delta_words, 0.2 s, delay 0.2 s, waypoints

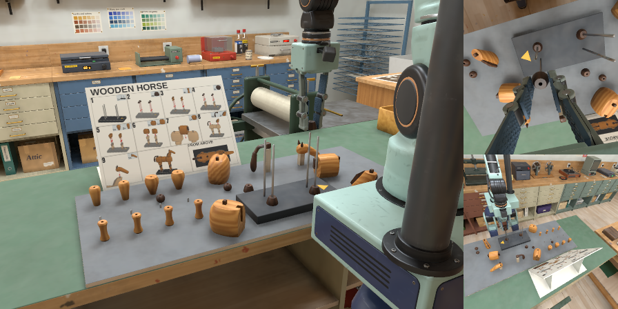R 189 266 898, 0 100 0, -91 0 -41, 27. Base. Camera 479, -1 37 93, 100 2 0

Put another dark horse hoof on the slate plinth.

R down 10 near 1 tipaway 0 close 7 B499500500
